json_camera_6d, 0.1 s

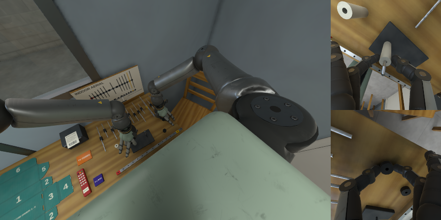R -17 66 838, 13 58 81, 90 26 -34, 22, tips 0 -19 143, 23 78 145, 0 21 146, -23 89 140. L -201 185 676, -2 60 80, 40 -73 56, 19, tips 0 19 145, 23 -90 140, 0 -18 147, -23 -90 140. Base. Camera 760, 0 -54 -84
{"right": {"position": [-0.017, 0.066, 0.838], "rotation": [0.406, -0.774, 0.487, 0.904, 0.262, -0.338], "gripper": 0.022, "thumb": [0.000, -0.019, 0.143], "index": [0.023, 0.078, 0.145], "middle": [0.000, 0.021, 0.146], "ring": [-0.023, 0.089, 0.140]}, "left": {"position": [-0.201, 0.185, 0.676], "rotation": [-0.917, -0.328, 0.226, 0.398, -0.728, 0.558], "gripper": 0.019, "thumb": [0.000, 0.019, 0.145], "index": [0.023, -0.090, 0.140], "middle": [0.000, -0.018, 0.147], "ring": [-0.023, -0.090, 0.140]}, "base": [0.000, 0.000, 0.000]}

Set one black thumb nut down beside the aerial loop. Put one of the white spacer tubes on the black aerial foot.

{"right": {"position": [-0.016, 0.067, 0.840], "rotation": [0.406, -0.774, 0.486, 0.903, 0.260, -0.341], "gripper": 0.027, "thumb": [0.000, -0.024, 0.144], "index": [0.023, 0.078, 0.145], "middle": [0.000, 0.022, 0.145], "ring": [-0.023, 0.090, 0.140]}, "left": {"position": [-0.202, 0.185, 0.677], "rotation": [-0.917, -0.328, 0.226, 0.398, -0.728, 0.558], "gripper": 0.025, "thumb": [0.000, 0.023, 0.145], "index": [0.023, -0.092, 0.138], "middle": [0.000, -0.021, 0.147], "ring": [-0.023, -0.092, 0.138]}, "base": [0.000, 0.000, -0.001]}
